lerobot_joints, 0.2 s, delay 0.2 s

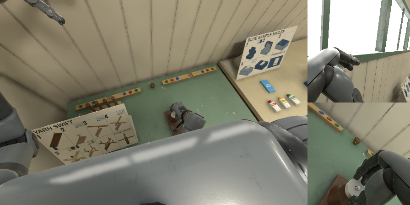R joints -37 32 -32 119 -24 -37 47, 331 -203 95, 8 0 -100, 99 7 8, 32, tips 16 20 123, 26 69 125, 6 69 125, -14 63 121. L joints 30 33 11 126 86 -75 33, 520 112 638, -6 -82 -57, -83 36 -43, 96, tips 17 13 122, 29 -106 123, 6 -107 125, -18 -107 121. Torso joints 858. Base. Head -14 64. Camera 110 -15 791, 42 -11 -90, -25 -97 0
{"right_j1.pos": -36.6, "right_j2.pos": 32.0, "right_j3.pos": -32.0, "right_j4.pos": 118.7, "right_j5.pos": -24.4, "right_j6.pos": -37.0, "right_j7.pos": 46.9, "right_grip.pos": 34, "right_thumb_x.pos": 16.0, "right_thumb_y.pos": 20.4, "right_thumb_z.pos": 123.4, "right_index_x.pos": 25.6, "right_index_y.pos": 69.4, "right_index_z.pos": 124.6, "right_middle_x.pos": 5.6, "right_middle_y.pos": 68.9, "right_middle_z.pos": 124.7, "right_ring_x.pos": -14.0, "right_ring_y.pos": 62.5, "right_ring_z.pos": 121.2, "left_j1.pos": 30.0, "left_j2.pos": 33.0, "left_j3.pos": 10.9, "left_j4.pos": 125.6, "left_j5.pos": 85.9, "left_j6.pos": -75.4, "left_j7.pos": 32.6, "left_grip.pos": 100, "left_thumb_x.pos": 16.8, "left_thumb_y.pos": 12.6, "left_thumb_z.pos": 122.0, "left_index_x.pos": 29.1, "left_index_y.pos": -106.0, "left_index_z.pos": 123.5, "left_middle_x.pos": 5.6, "left_middle_y.pos": -106.9, "left_middle_z.pos": 124.6, "left_ring_x.pos": -18.0, "left_ring_y.pos": -107.0, "left_ring_z.pos": 121.0, "t1.pos": 857.7, "forward.pos": 0.0, "left.pos": 0.0, "turn_left.pos": 0.0, "pan.pos": -14.3, "tilt.pos": 64.2}

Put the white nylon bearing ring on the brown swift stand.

{"right_j1.pos": -36.0, "right_j2.pos": 32.4, "right_j3.pos": -32.1, "right_j4.pos": 118.4, "right_j5.pos": -23.2, "right_j6.pos": -37.4, "right_j7.pos": 46.7, "right_grip.pos": 18, "right_thumb_x.pos": 18.6, "right_thumb_y.pos": 39.3, "right_thumb_z.pos": 119.5, "right_index_x.pos": 24.6, "right_index_y.pos": 58.6, "right_index_z.pos": 121.9, "right_middle_x.pos": 5.6, "right_middle_y.pos": 63.1, "right_middle_z.pos": 123.0, "right_ring_x.pos": -14.2, "right_ring_y.pos": 63.0, "right_ring_z.pos": 121.2, "left_j1.pos": 30.0, "left_j2.pos": 33.0, "left_j3.pos": 10.9, "left_j4.pos": 125.6, "left_j5.pos": 85.9, "left_j6.pos": -75.4, "left_j7.pos": 32.6, "left_grip.pos": 100, "left_thumb_x.pos": 16.8, "left_thumb_y.pos": 12.6, "left_thumb_z.pos": 122.0, "left_index_x.pos": 29.1, "left_index_y.pos": -105.9, "left_index_z.pos": 123.5, "left_middle_x.pos": 5.6, "left_middle_y.pos": -106.9, "left_middle_z.pos": 124.6, "left_ring_x.pos": -18.0, "left_ring_y.pos": -107.0, "left_ring_z.pos": 121.0, "t1.pos": 857.7, "forward.pos": -0.1, "left.pos": 0.0, "turn_left.pos": 0.0, "pan.pos": -14.3, "tilt.pos": 64.1}
